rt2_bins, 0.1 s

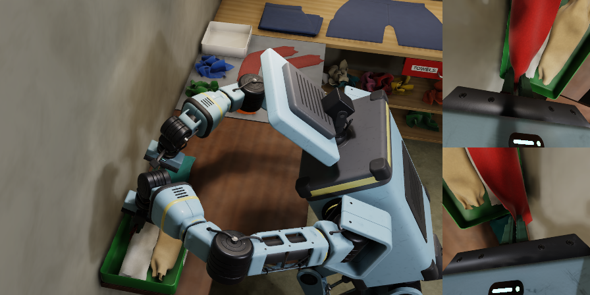R 653 28 158, 35 3 -94, 94 0 35, 4. L 648 237 156, 33 -1 -94, -94 -1 -33, 10. Base. Camera 231 1203 1387, 13 -73 -67, -98 -20 3

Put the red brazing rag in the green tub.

0 132 137 125 128 127 128 241 132 137 125 128 127 128 244 128 128 128
